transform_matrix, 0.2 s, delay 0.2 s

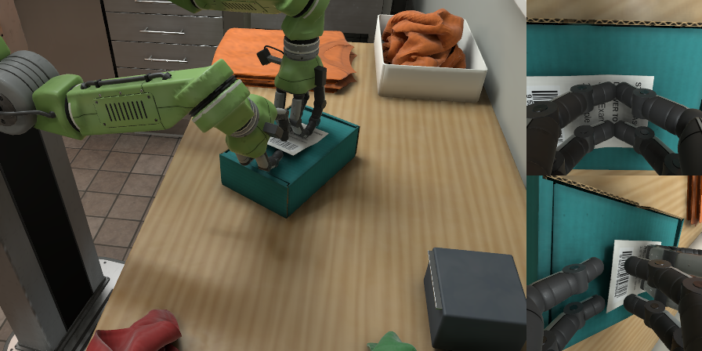R 514 -26 104, 12 68 -72, 12 71 69, 16, tips 18 -16 146, 18 16 146, -18 16 146, -18 -16 146. L 543 64 82, 2 0 -100, 38 93 1, 0, tips 18 7 144, 18 -6 144, -18 -6 144, -18 6 144. Base. Camera 709 -727 613, -22 75 -63, 96 28 0
right matrix: -0.986 0.118 0.118 0.514 0.167 0.711 0.683 -0.026 -0.003 0.693 -0.721 0.104; gripper: 0.016; thumb: 0.018 -0.016 0.146; index: 0.018 0.016 0.146; middle: -0.018 0.016 0.146; ring: -0.018 -0.016 0.146
left matrix: -0.927 0.376 0.015 0.543 0.376 0.927 0.000 0.064 -0.014 0.006 -1.000 0.082; gripper: 0.000; thumb: 0.018 0.007 0.144; index: 0.018 -0.006 0.144; middle: -0.018 -0.006 0.144; ring: -0.018 0.006 0.144
base: 0.000 0.000 0.000

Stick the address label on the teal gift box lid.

right matrix: -0.986 0.118 0.118 0.516 0.167 0.711 0.683 -0.026 -0.004 0.693 -0.721 0.102; middle: -0.018 0.017 0.146
left matrix: -0.927 0.375 -0.001 0.540 0.375 0.927 0.000 0.065 0.001 0.000 -1.000 0.069; thumb: 0.018 0.009 0.145; index: 0.018 -0.007 0.145; middle: -0.018 -0.007 0.145; ring: -0.018 0.007 0.145
